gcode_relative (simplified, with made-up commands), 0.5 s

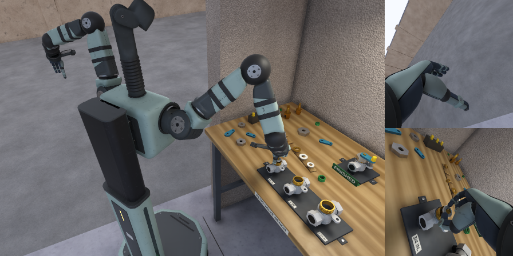R 328 -469 77, 5 3 -100, 100 1 5, 10, tips 15 24 91, 15 55 91, 5 38 53, -8 36 46. L 75 629 320, 0 3 -100, -31 -95 -3, 81, tips 13 10 103, 18 -89 104, 3 -89 105, -11 -90 102. Base. Camera -465 -700 810, 62 53 -58, 61 -79 -7

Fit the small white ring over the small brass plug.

T1 G91 G1 X0.7 Y1.0 Z-3.7 A0.0 B0.0 C0.0 S0.0
